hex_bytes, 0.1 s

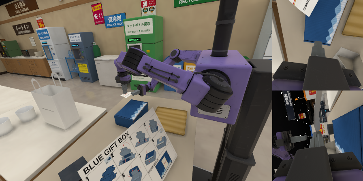R -66 466 931, -79 0 -62, 0 100 1, 0. L -112 386 815, 0 100 -1, 89 -1 -46, 0. Base. Camera 637, -4 43 90, 100 9 0

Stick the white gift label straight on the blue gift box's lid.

7298758167FF6E1802FFF8737EA8EE817812802FFF800800800
